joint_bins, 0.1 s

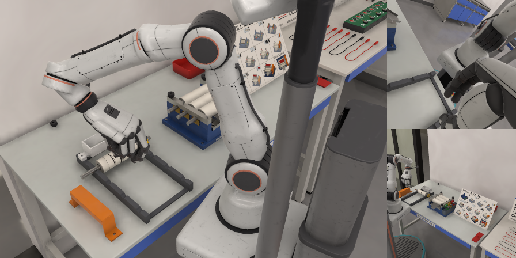R joints -15 13 104 -46 124 134, 424 68 983, 0 -1 -100, -95 -32 0, 36, tips 21 38 176, 34 95 178, 9 95 178, -14 57 94, -30 55 85. Torso joints 470. Base. Camera -182 704 1762, 40 -67 -63, -86 -51 0

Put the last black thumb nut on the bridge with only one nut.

128 128 128 128 128 128 67 128 128 128 128 128 128 128 128 128 128 128 128 128 128 128 128 131 139 128
